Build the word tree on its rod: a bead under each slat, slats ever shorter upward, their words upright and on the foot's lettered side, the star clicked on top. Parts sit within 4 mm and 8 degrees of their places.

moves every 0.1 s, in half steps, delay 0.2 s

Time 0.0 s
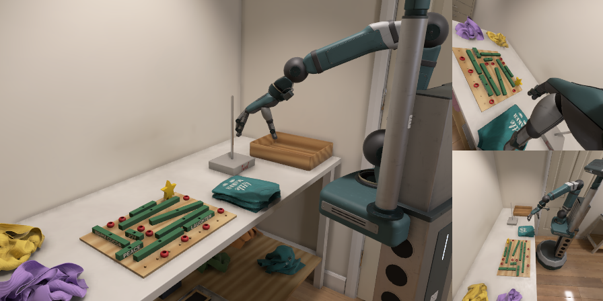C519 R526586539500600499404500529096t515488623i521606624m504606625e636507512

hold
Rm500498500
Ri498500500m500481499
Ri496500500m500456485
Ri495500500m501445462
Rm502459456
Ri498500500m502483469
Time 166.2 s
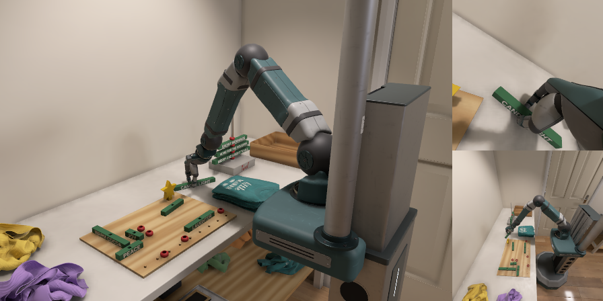C519 R468651586497600498443500582006t515532624i515562625m507545563e520527524

R496500497516470484500
R499500496516470486500
R499500496518470486500
R499500496518470486500
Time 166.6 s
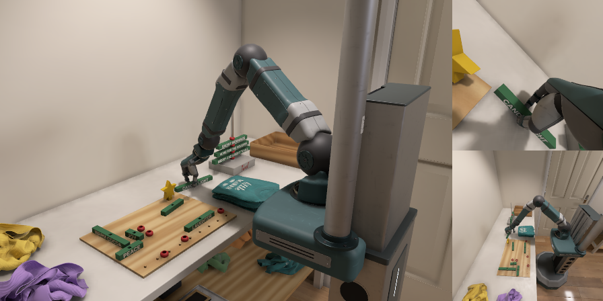C519 R467651586508599510426499567006t515532624i515562625m507545563e519527523

R499500496520470487500
R499502494520470487500
R499502494522472489500
R499502496524472489500
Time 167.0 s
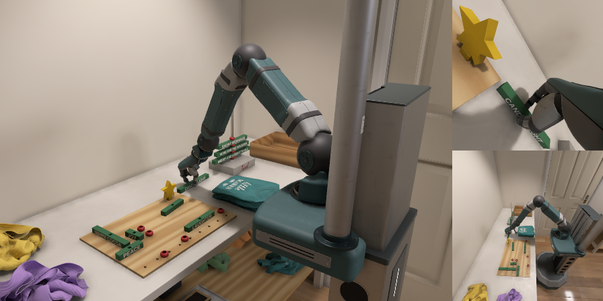C519 R467651586514596526413500550006t515532624i515562625m507545563e518527522

R501502494526472489500
R501502494527474492500
R501504494527476492500
R501504496527478494500
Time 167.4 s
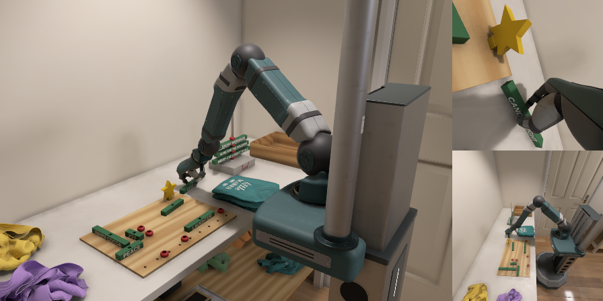C519 R467651585514588545405500531006t515532624i515562625m507545563e517527521

R503504496525482495500
R503500496517488496500
hold
hold
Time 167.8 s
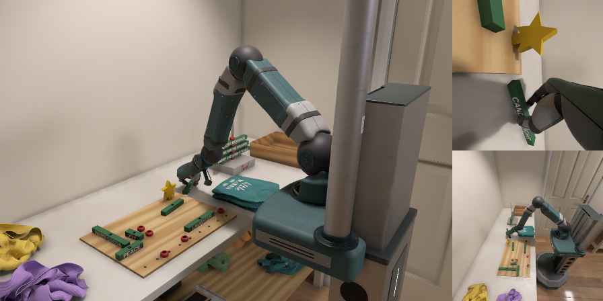C519 R467651585510578562401500517006t515532624i515562625m507545563e516528521

R500500502
hold
hold
hold
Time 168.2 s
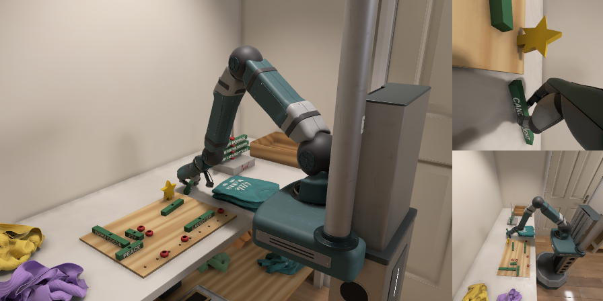C519 R467651585510577563401500515006t515532624i515562625m507545563e516528521

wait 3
R500486500
R500468500
R504442503500502500500
R509422505498504500500
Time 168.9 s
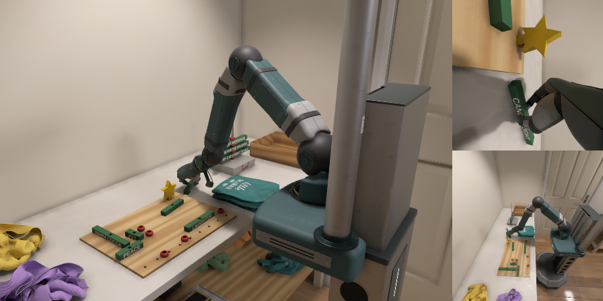C519 R467650585510577563401500515005t514533623i515561625m507545563e517528521

R518404518498508502500
R528396532496512501500
R535398543494514501500
R538400551494516501500
